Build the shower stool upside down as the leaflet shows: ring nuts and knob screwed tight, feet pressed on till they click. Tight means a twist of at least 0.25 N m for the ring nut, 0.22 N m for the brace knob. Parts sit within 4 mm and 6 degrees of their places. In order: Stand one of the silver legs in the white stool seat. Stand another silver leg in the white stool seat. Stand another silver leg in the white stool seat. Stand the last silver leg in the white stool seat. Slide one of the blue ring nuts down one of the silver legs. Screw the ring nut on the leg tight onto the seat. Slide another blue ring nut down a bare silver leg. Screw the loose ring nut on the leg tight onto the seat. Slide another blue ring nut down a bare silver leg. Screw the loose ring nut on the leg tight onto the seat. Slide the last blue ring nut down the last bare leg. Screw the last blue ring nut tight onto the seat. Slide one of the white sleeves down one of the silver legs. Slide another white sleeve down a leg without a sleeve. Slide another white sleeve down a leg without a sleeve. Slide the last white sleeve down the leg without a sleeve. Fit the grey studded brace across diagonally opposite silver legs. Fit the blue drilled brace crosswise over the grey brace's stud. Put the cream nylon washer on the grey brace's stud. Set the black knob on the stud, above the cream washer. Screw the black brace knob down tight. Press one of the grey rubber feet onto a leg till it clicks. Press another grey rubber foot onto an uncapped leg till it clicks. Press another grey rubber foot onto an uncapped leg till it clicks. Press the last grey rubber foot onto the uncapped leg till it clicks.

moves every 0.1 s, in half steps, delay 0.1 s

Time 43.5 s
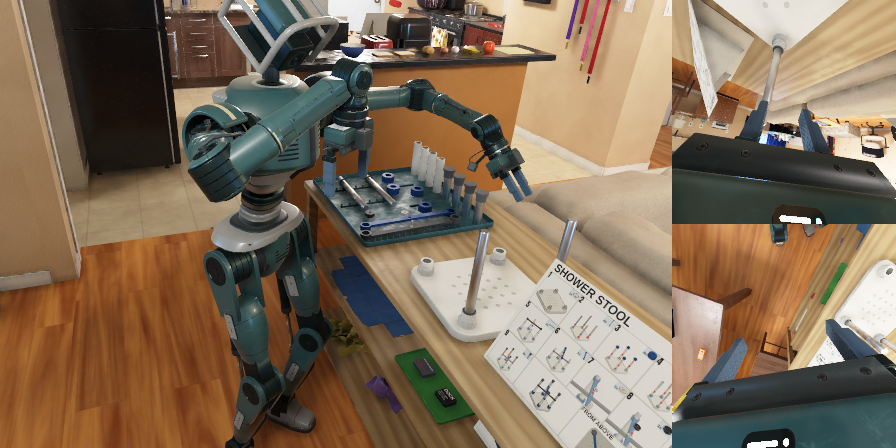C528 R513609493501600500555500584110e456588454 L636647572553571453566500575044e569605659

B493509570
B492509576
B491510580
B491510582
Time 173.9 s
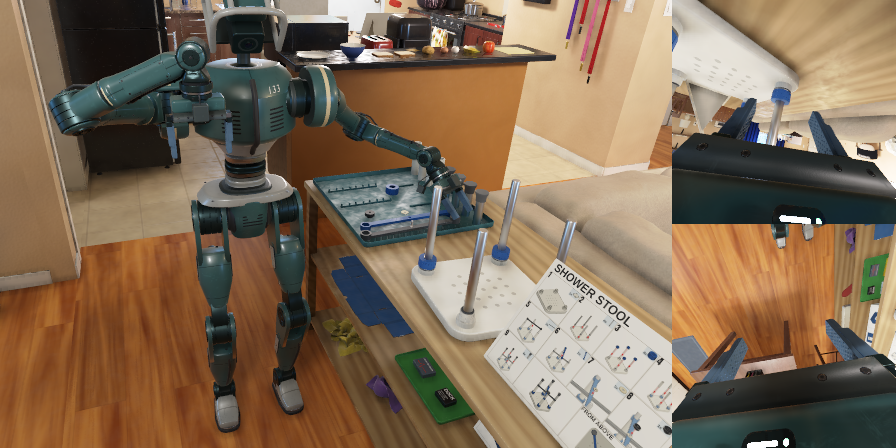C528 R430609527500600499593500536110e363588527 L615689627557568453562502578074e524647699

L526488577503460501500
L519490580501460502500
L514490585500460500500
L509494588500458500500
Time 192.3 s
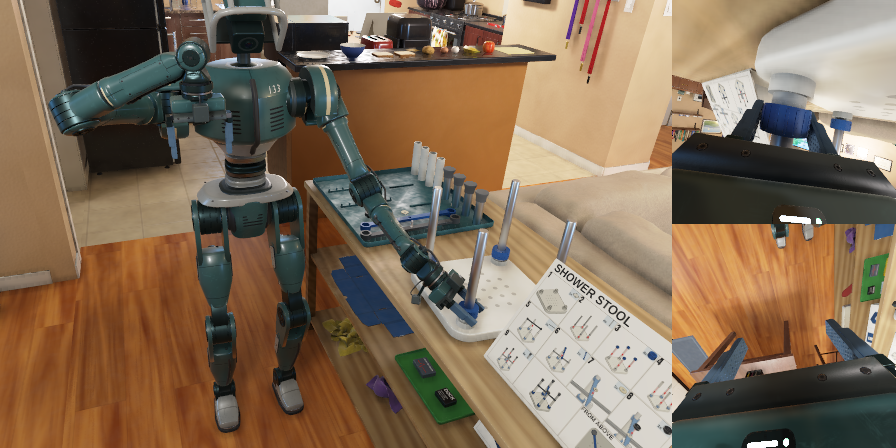C528 R430609527500600499593500536110e363588527 L602710517575550456550500587056e529666610

L447500525
L476502497
L525500469
L557502462
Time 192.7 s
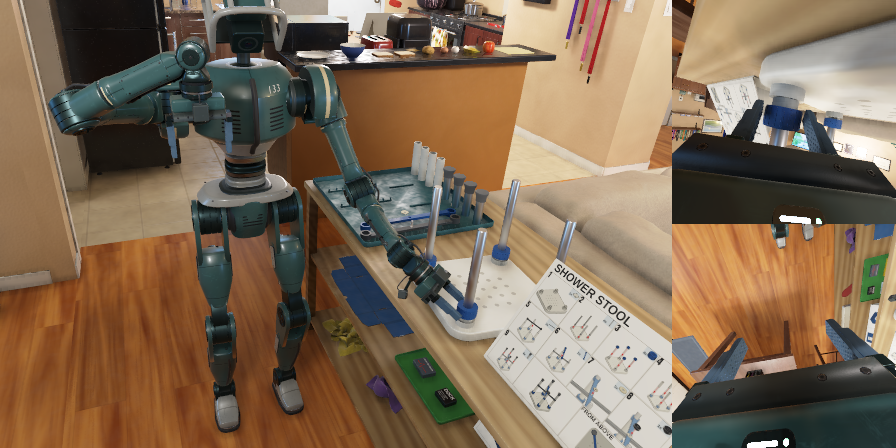C528 R430609527500600499593500536110e363588527 L594710521575550457550500587056e527668612

L552500474
L521500501
L474500529
L443500538
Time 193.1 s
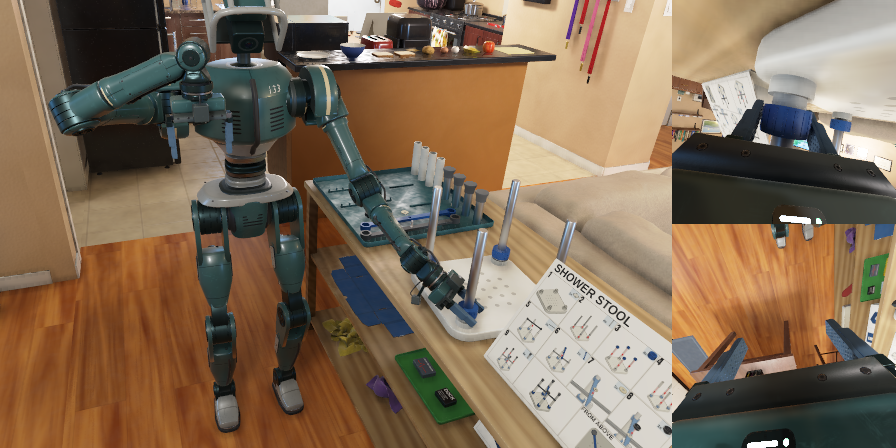C528 R430609527500600499593500536110e363588527 L602710517575550457550500587055e529664607

L448500522
L478502496
L527500470
L559502461
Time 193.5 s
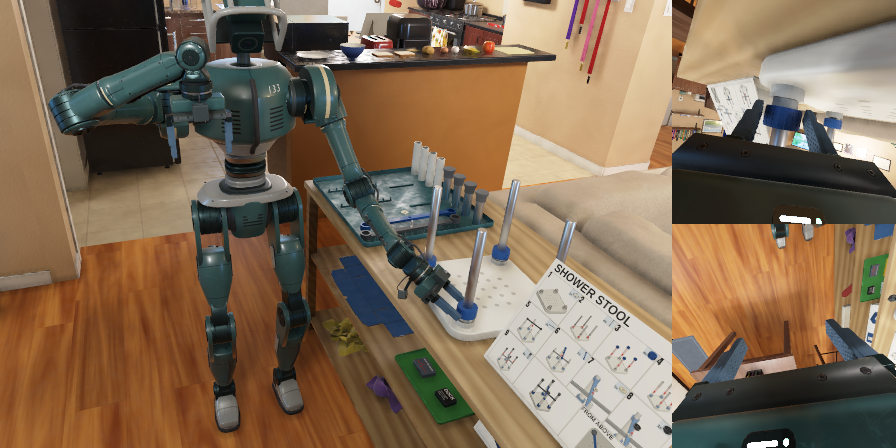C528 R429609527500600499593500536110e363588527 L594710521575550457550500587055e525670614

L551498476
L519498502
L474500529e496524545
L443500538
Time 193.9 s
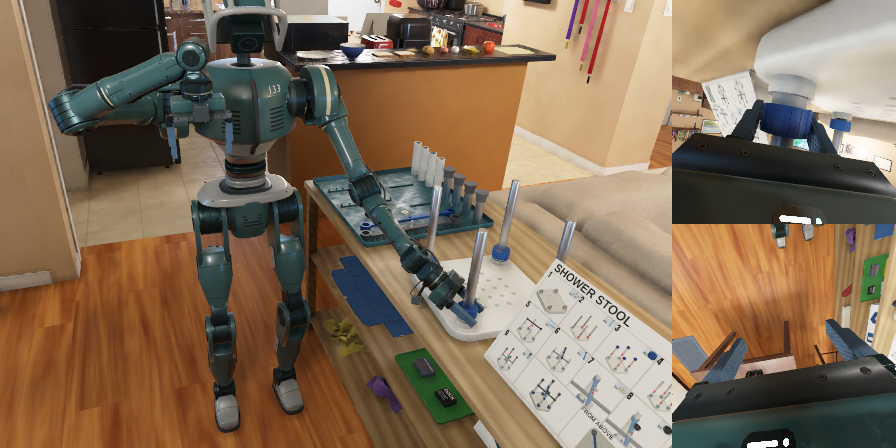C528 R430609527500600499593500536110e363588527 L601710518575550457550500587056e529666610

L448502522
L478502496
L526502471
L560502463
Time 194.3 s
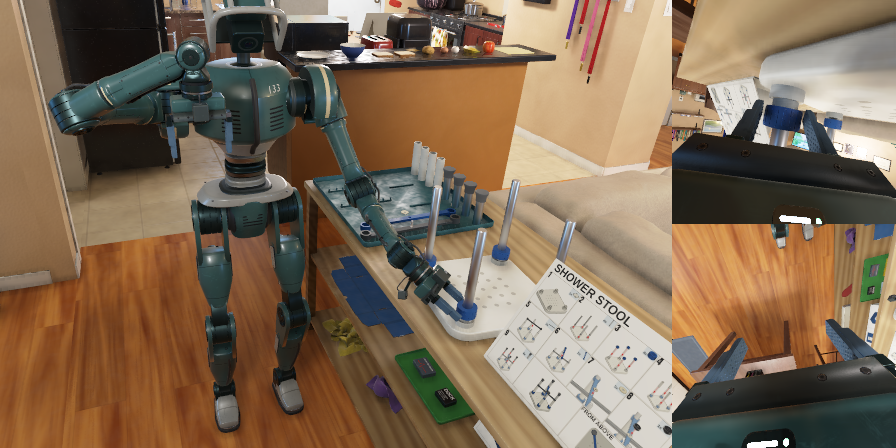C528 R430609527500600499593500536110e363588527 L594710521575550457550500587056e526669614

L554500474
L521498501
L474500529
L442500541
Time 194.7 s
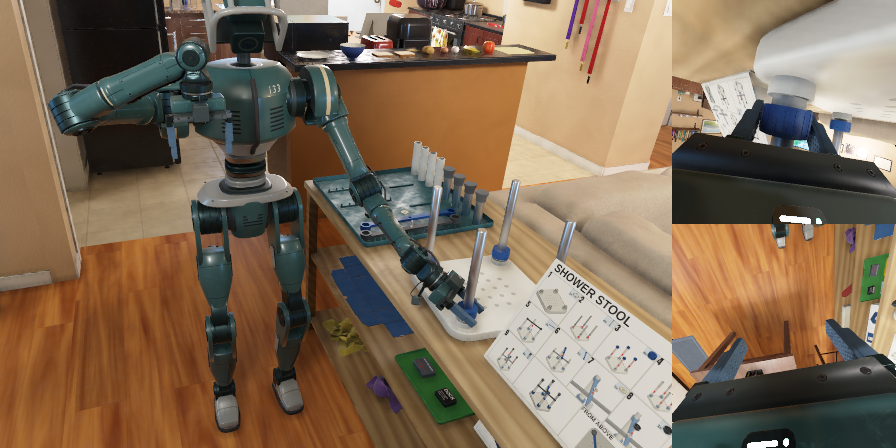C528 R430609527500600499593500536110e363588527 L602710518575550457550500587056e529666610

L451502532
hold
hold
hold
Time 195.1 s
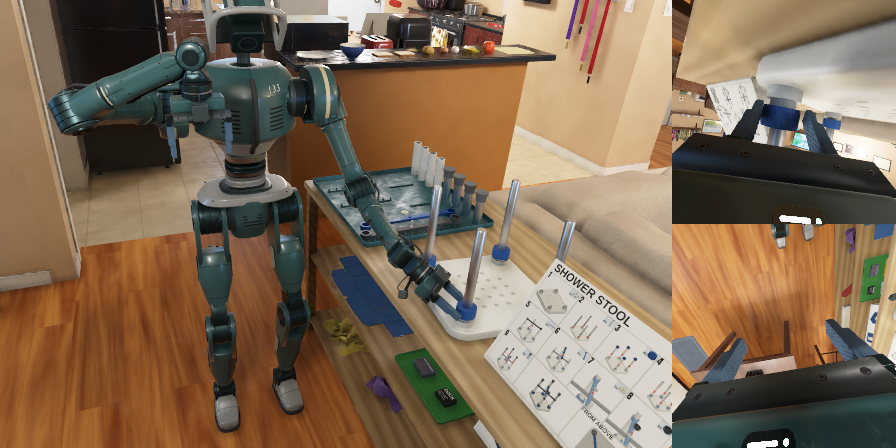C528 R429609527500600499593500536110e363588527 L594710522575550457550500587056e526670616

L496500493
L498500483
L527500468
L557500462
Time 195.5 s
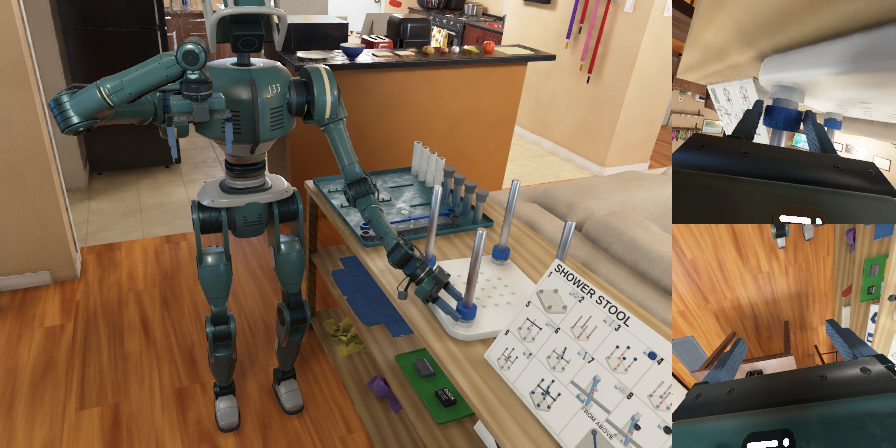C528 R430609527500600499593500536110e363588527 L594710521575550457550500587056e526669614

L551498476
L521498501
L473500527
L441500539
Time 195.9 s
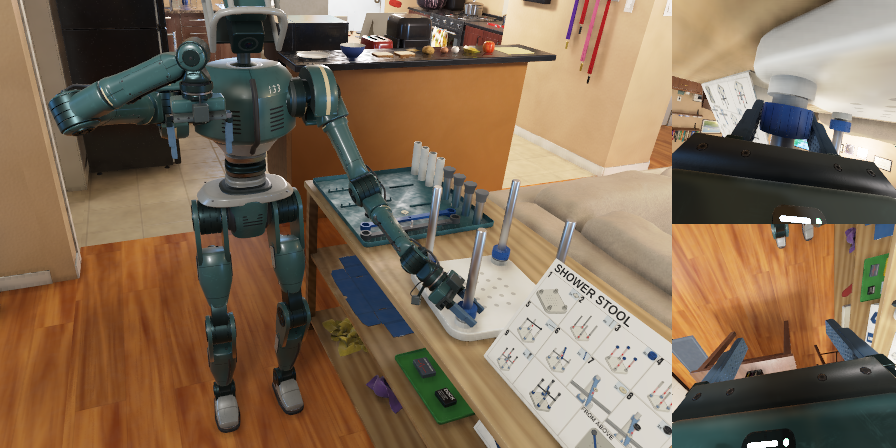C528 R430609527500600499593500536110e363588527 L602710518575550457550500587056e529666609

L447502523
L478500496
L527500470
L559502461
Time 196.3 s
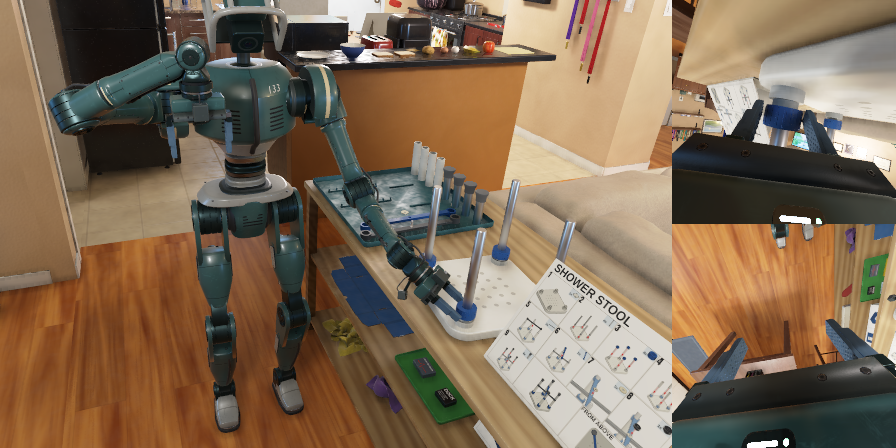C528 R430609527500600499593500536110e363588527 L594710521575550457550500587056e526668612

L551500476
L520500503
L474500529e496526545
L443500538
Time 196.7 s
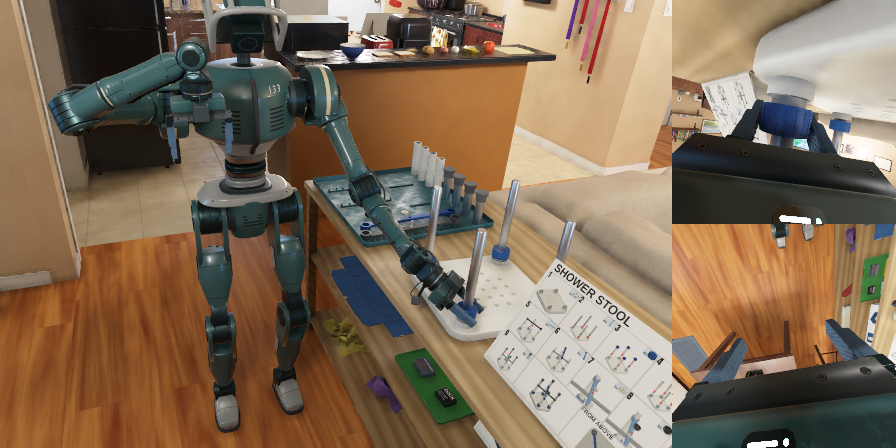C528 R430609527500600499593500536110e363588527 L602711517575550457550500587055e529664607

L448502522
L478502496
L526500471
L559500461
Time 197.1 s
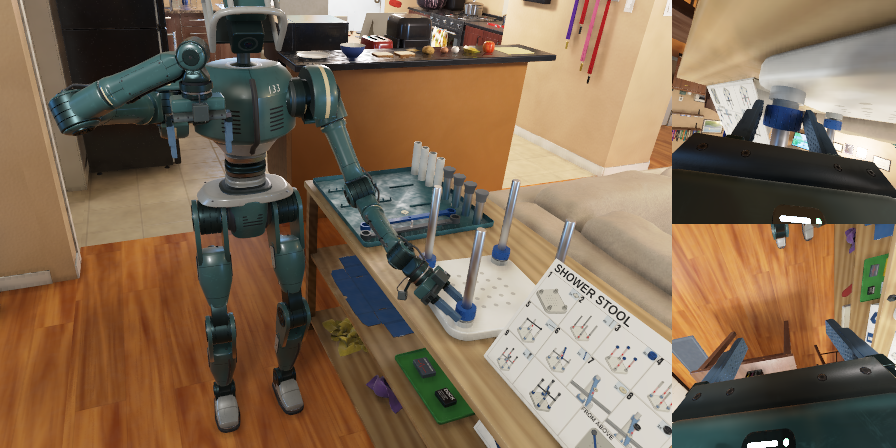C528 R430609527500600499593500536110e363588527 L594711521575550457549500587056e527668612

L553500475
L521498502
L474500529
L443500538
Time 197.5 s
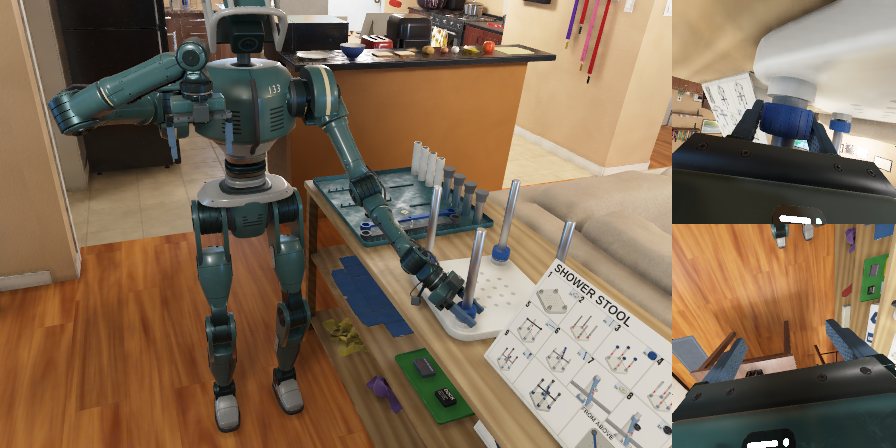C528 R430609527500600499593500536110e363588527 L602711517575550457550500587055e530664607

L448502522
L478502496
L527500468
L559500461
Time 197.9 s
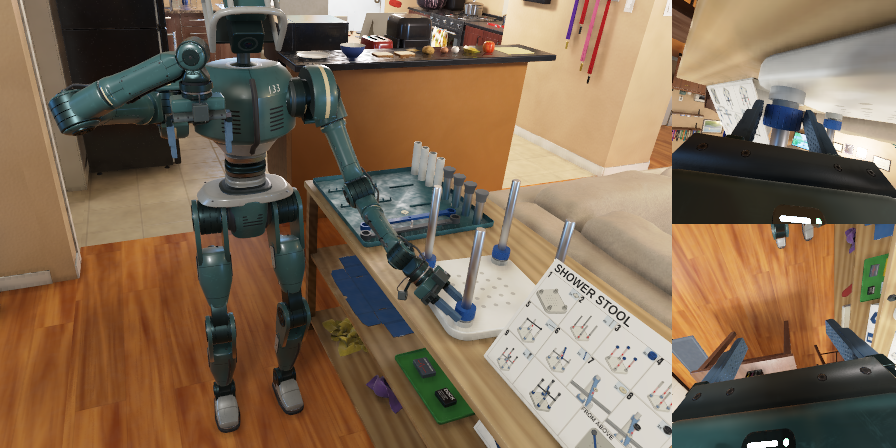C528 R429609527500600499593500536110e363588527 L594711521575550457550500587056e526670614

L550500474
L521500501
L474500529
L441500539
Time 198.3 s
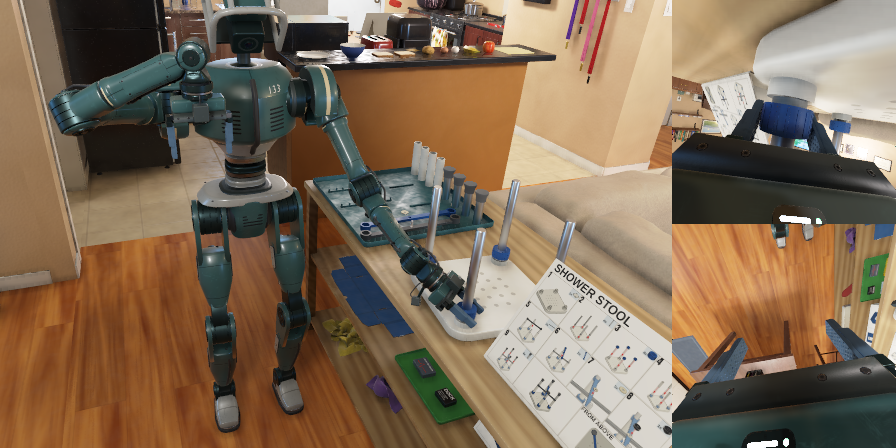C528 R430609527500600499593500536110e363588527 L602711517575550457550500587056e529666609

L447502525
L479502498
L527500470
L557502462
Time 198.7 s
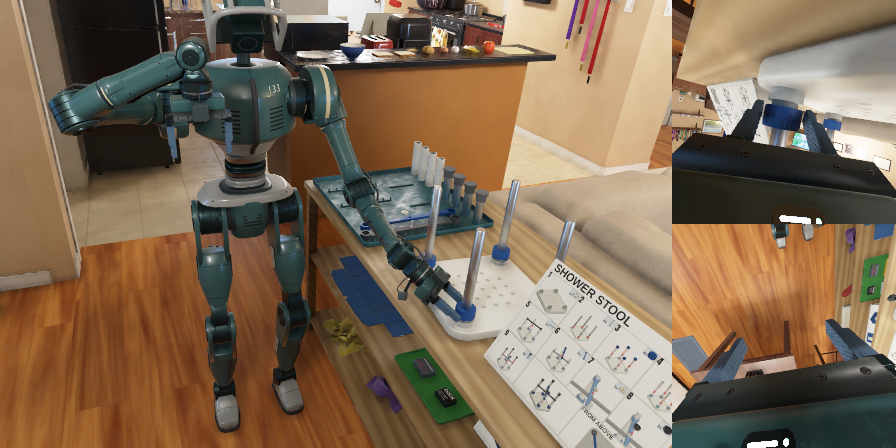C528 R430609527500600499593500536110e363588527 L594711521575550457550500587056e526668611

L551500476
L521498502
L474500529e496524545
L444500540e482540565
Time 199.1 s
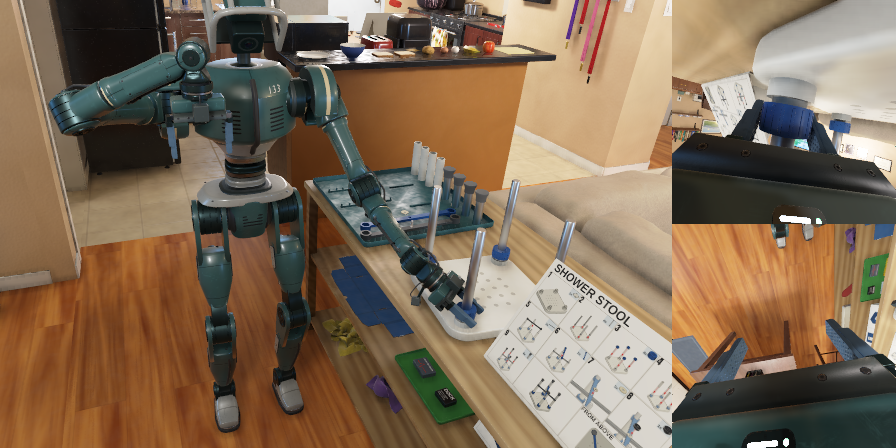C528 R430609527500600499593500536110e363588527 L602711517575550457550500587055e529664607

L452500529
L480502514
hold
L501502502
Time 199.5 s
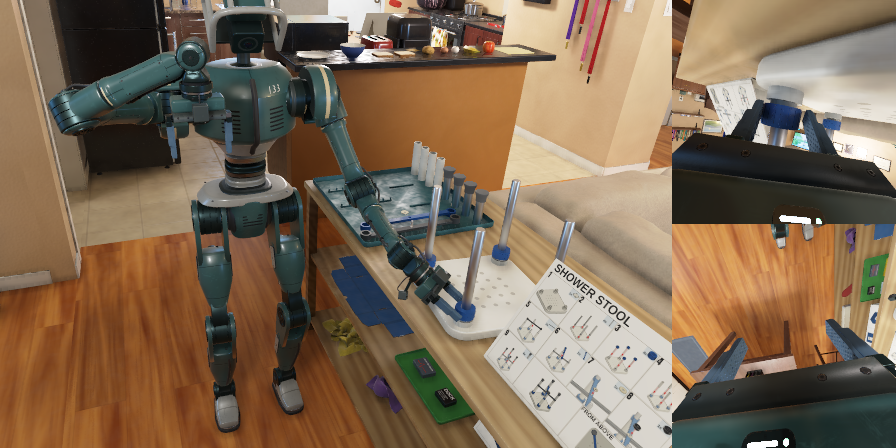C528 R430609527500600499593500536110e363588527 L594711522575550457550500587056e526670616

L500502500
L494502496
L494502488
L523500470
L557500462
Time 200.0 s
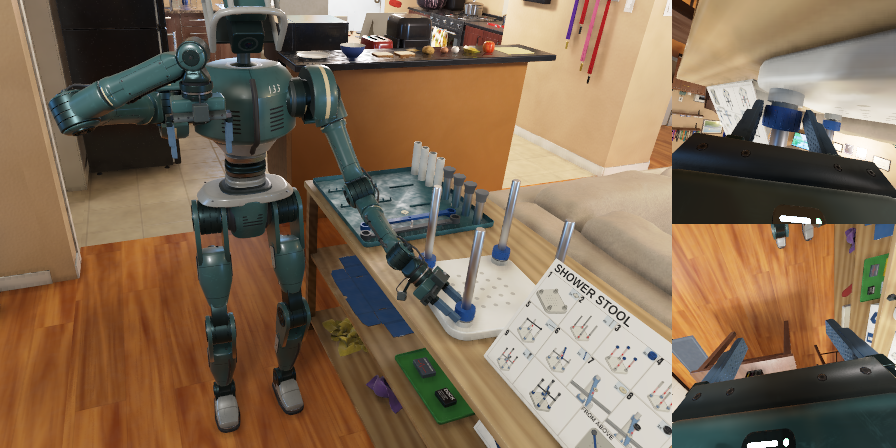C528 R430609527500600499593500536110e363588527 L593711522575550457550500587055e526670615

L553498475
L521498501
L474500529
L443500538
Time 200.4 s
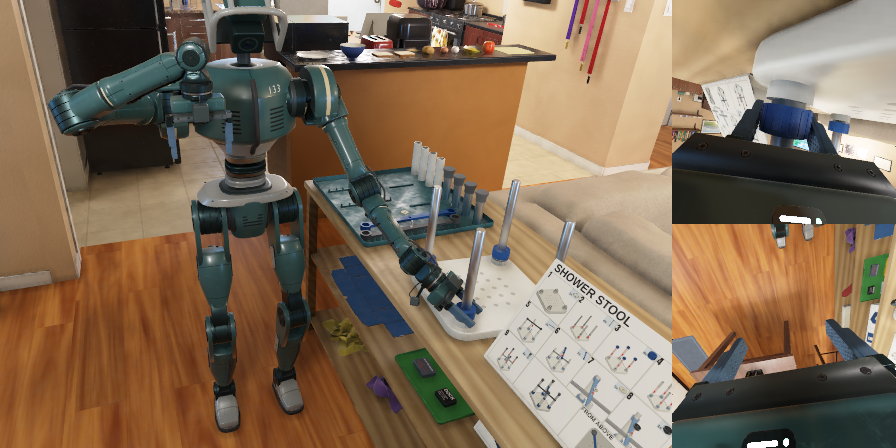C528 R430609527500600499593500536110e363588527 L601711517575550457550500587055e529665607

L448502522
L478502496
L525500469
L556500460
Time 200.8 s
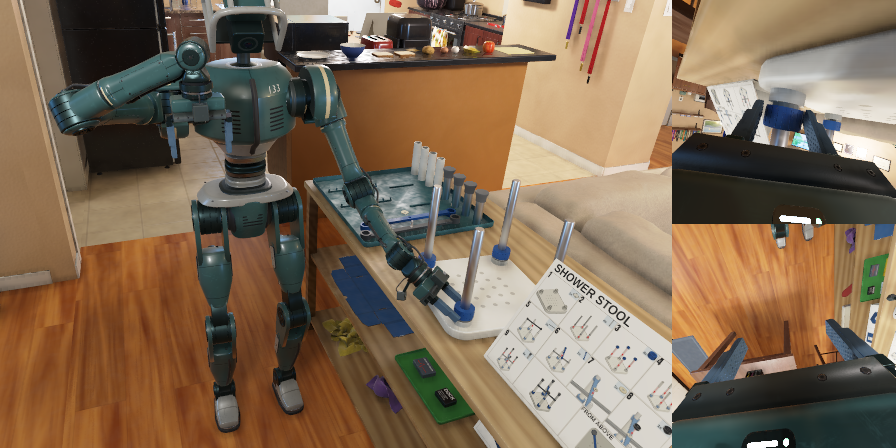C528 R430609527500600499593500536110e363588527 L593711522575550457550500587056e525670614

L553498473
L521500502
L475500531
L444500540500498500500
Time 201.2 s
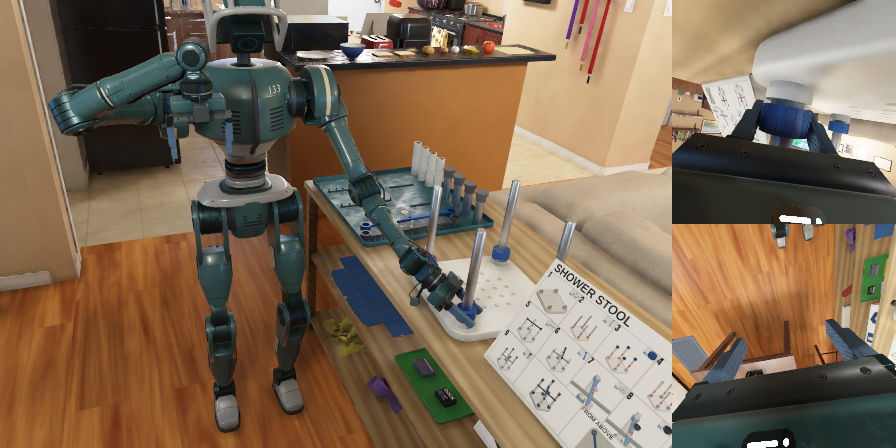C528 R430609527500600499593500536110e363588527 L601711518575550456550500587056e528666610

L456502527500492500500
L491500505500484500500
L513498491500478500500
L517498489500478500500
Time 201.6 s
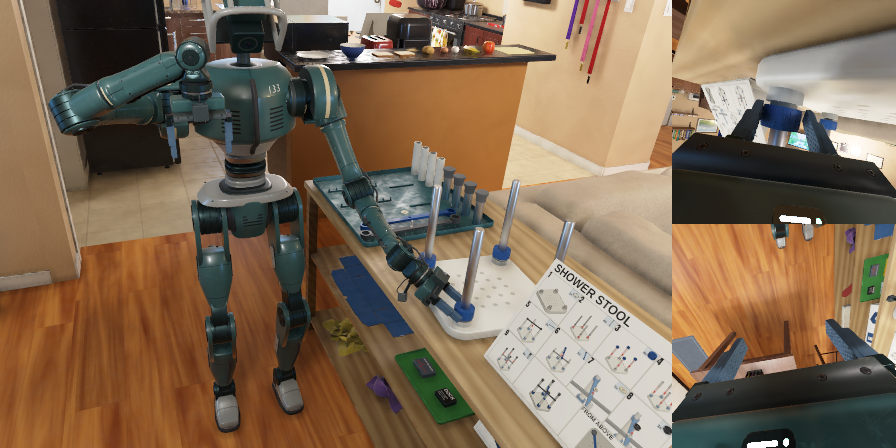C528 R430609527500600499593500536110e363588527 L595711522578550462543500590055e524668610

L509500491500486500500
hold
L498500501
L498500501500500500491
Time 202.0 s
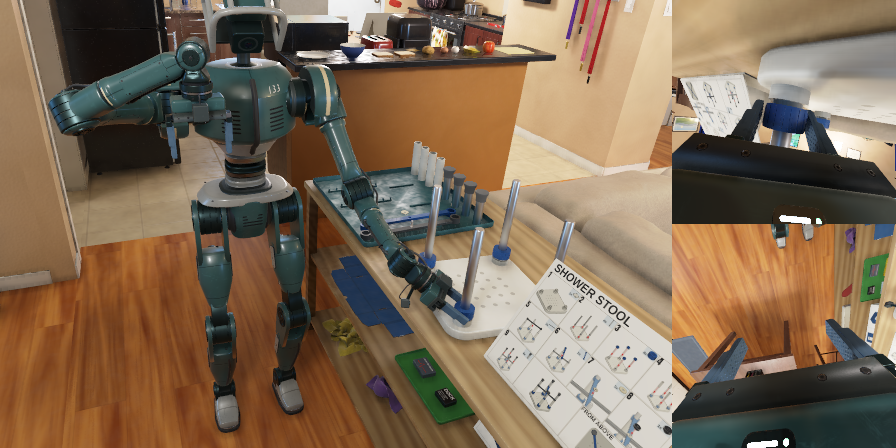C528 R430609527500600499593500536110e363588527 L597711520581550469535500594055e524666605

hold
hold
hold
L499500498500504500493
L498500496500518500504
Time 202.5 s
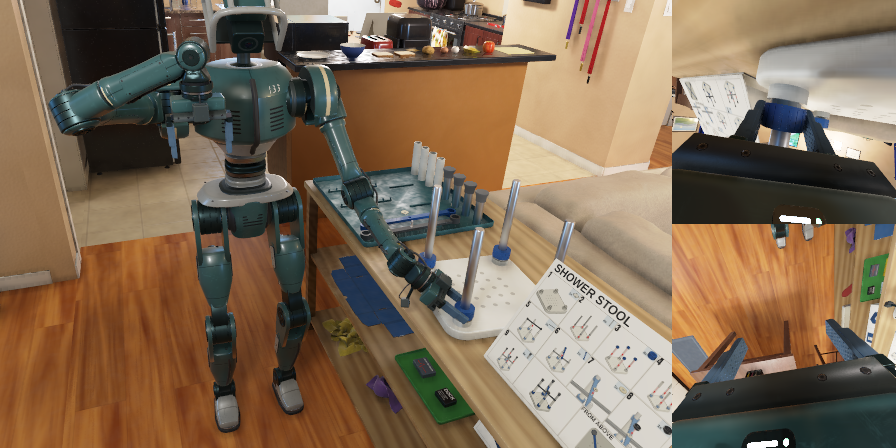C528 R430609527500600499593500536110e363588527 L597711521581550469535500594051e524666605

L497500495500534500500e523514549
L496502493500542500500
L496502493500544500500
L497502495500536500500
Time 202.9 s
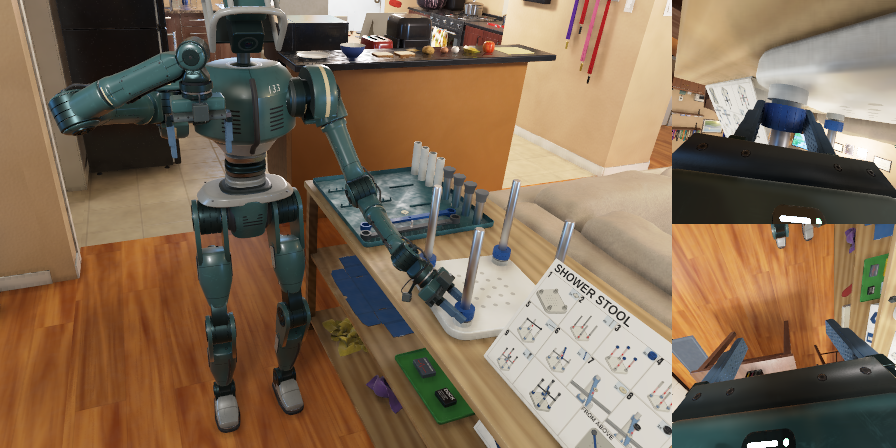C528 R430609527500600499593500536110e363588527 L596711520573550454553501585051e527668612

L497502495500526500500
L498502496500516500500
hold
hold
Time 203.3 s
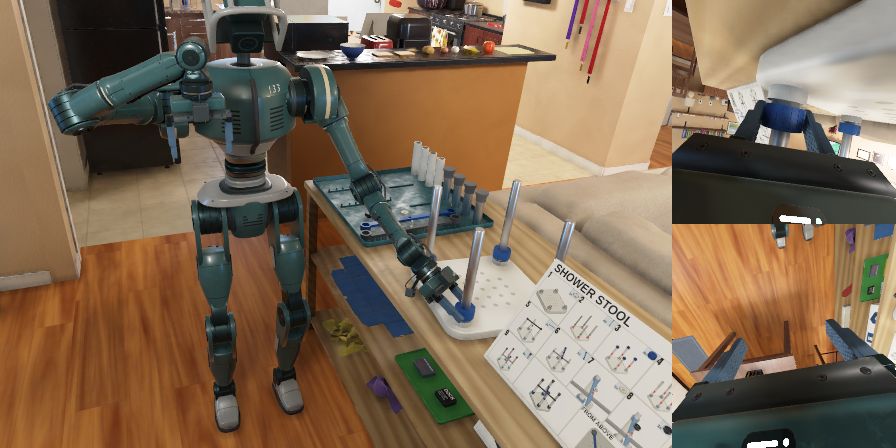C528 R430609527500600499593500536110e363588527 L596711520566549444564501577051e531668619

L499502498502504499515
hold
hold
hold
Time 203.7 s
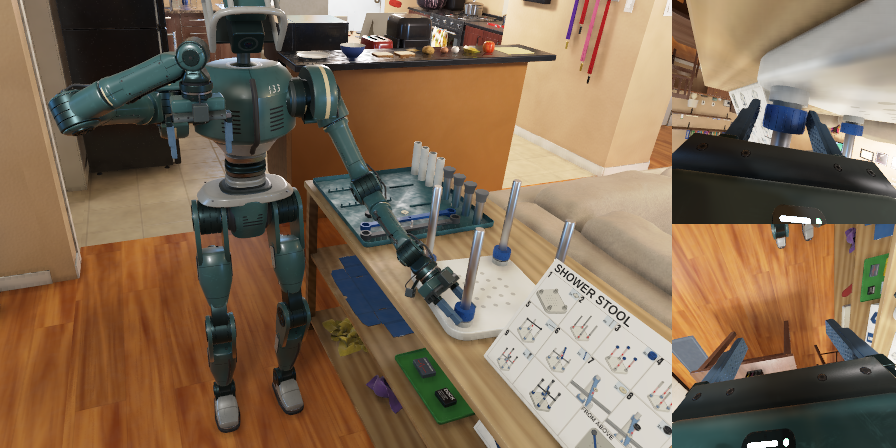C528 R430609527500600499593500536110e363588527 L596711519566549443565500576066e531668619

L499496503501498502500
L485484514507488510500
L472470528513478520500
L462454535516474523500
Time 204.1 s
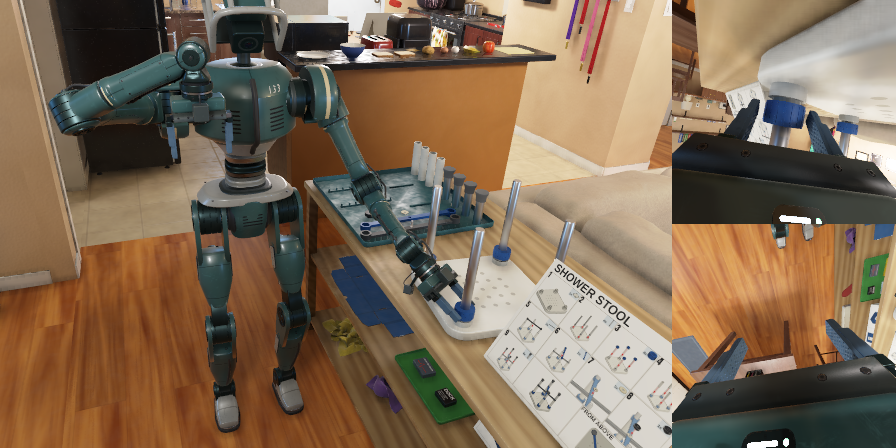C528 R430609527500600499593500536110e363588527 L593708522566556450560501580066e531669620

L464438534516476523500
L475416522512484514500e510494493
L488396508505494506500e520486490
L499386503e524480485
